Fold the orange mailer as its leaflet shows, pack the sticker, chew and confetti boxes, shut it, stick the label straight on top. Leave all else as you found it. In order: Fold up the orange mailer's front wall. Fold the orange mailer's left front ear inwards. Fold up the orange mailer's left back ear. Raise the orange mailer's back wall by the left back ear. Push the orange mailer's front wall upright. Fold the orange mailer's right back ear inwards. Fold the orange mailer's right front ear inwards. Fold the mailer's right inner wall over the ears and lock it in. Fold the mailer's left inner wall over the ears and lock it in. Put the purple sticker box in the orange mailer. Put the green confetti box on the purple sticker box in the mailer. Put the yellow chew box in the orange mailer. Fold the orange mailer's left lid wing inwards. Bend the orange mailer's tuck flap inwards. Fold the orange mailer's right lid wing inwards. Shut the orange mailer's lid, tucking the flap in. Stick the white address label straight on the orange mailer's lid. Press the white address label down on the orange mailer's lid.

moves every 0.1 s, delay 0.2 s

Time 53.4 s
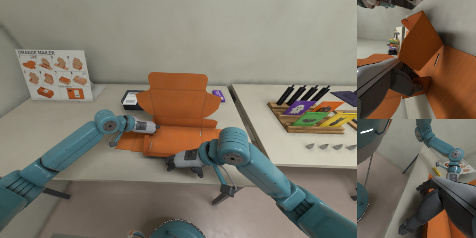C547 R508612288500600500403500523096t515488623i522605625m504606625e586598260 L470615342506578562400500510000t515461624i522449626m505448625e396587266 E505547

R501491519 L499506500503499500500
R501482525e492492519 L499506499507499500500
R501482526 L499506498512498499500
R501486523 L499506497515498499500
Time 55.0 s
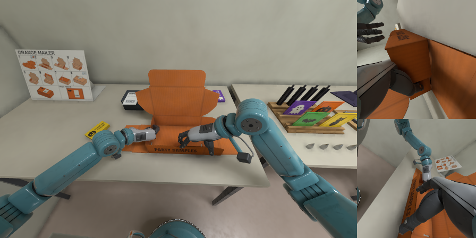C547 R521597306498600504405496530096t515489624i521601626m504605625e591591267 L470614341506551586400500507000t515461624i521449626m505448626e394592252 E505547

R541497534504509502500t500505501i500503499m500499500e517495491
R541497534505508503500t500510502i500501500m500497500
R541498534505508503500t500502500i500501499
R539498532504508502500t500506502i501500500m500496501
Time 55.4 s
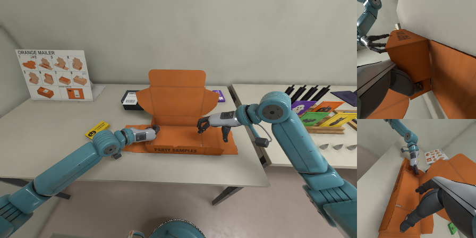C547 R538596321495599510409491541091t515494624i521598627m504602625e601588263 L470614341506551586400500507000t515461624i520449625m505448626e394592252 E505547

R524498520503505501500t500496499i500504499m500499500
R508500508t500498500i500501500m500499500
Rt500507501i500493501m500496500
R499500500t500498499i500499500m499500500
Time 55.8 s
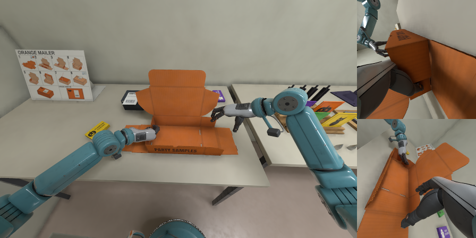C547 R551595332492598516414486548087t515498626i521601626m504599625e605586261 L470614341506551586400500507000t515461624i520449625m505448626e394592252 E505547

Rt500506500i500498500m500498500
Rt500494498i500504498m500503500
R499500501i500502499
hold
